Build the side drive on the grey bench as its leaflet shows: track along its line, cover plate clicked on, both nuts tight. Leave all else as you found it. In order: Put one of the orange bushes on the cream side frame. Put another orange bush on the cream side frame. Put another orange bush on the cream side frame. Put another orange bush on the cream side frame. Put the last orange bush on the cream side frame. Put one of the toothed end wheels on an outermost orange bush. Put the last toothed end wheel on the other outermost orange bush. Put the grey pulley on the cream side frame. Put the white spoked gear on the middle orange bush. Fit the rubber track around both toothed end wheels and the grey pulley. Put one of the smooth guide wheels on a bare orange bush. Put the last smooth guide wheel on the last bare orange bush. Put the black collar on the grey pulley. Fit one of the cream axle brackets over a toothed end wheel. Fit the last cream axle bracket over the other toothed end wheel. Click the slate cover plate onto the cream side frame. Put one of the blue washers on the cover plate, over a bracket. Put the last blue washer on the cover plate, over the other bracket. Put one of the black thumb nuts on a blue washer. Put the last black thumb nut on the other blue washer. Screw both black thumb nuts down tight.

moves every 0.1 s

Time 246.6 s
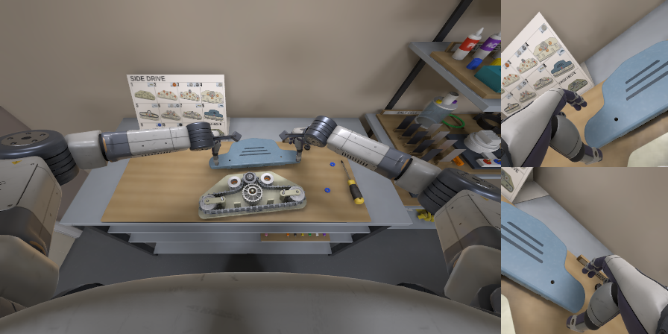C555 R547645374501600498493502600080t515499624i523594625m506594625r490541566l479539560e609589292 L467643368500600500508500400080t515501624i523406626m507406625r490460566l478461560e398572305 E500554

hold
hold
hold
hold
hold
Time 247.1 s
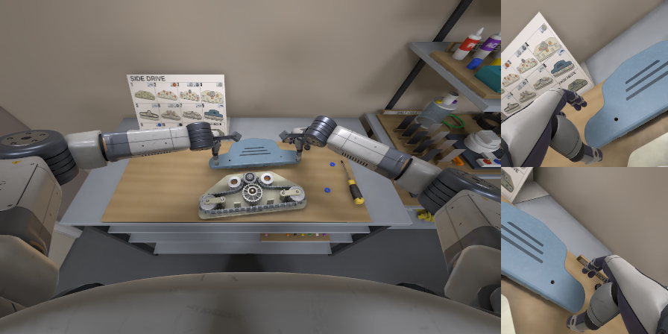C555 R547645374501600498493502600080t515499624i523594625m506594625r490541566l479539560e609589292 L467643368500600500508500400080t515501624i523406626m507406625r490460566l478461560e398572305 E500554

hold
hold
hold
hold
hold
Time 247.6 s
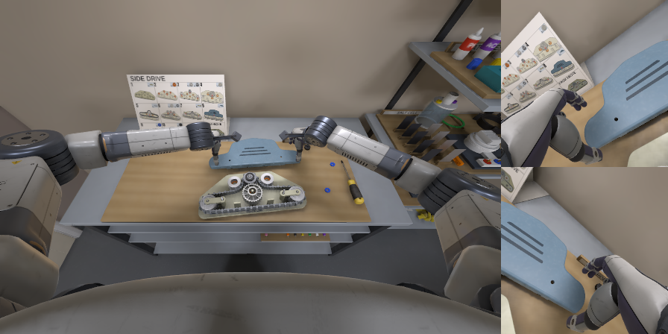C555 R547645374501600498493502600080t515499624i523594625m506594625r490541566l479539560e609589292 L467643368500600500508500400080t515501624i523406626m507406625r490460566l478461560e398572305 E500554

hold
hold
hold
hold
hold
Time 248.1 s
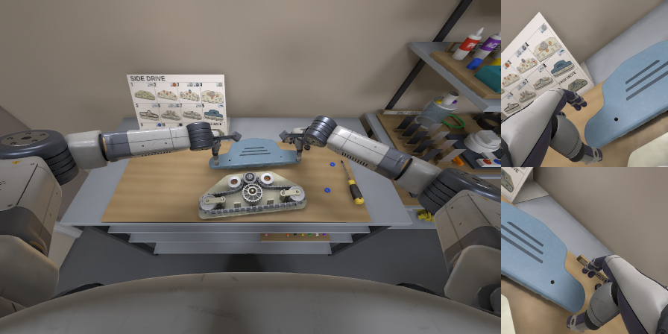C555 R547645374501600498493502600080t515499624i523594625m506594625r490541566l479539560e609589292 L467643368500600500508500400080t515501624i523406626m507406625r490460566l478461560e398572305 E500554

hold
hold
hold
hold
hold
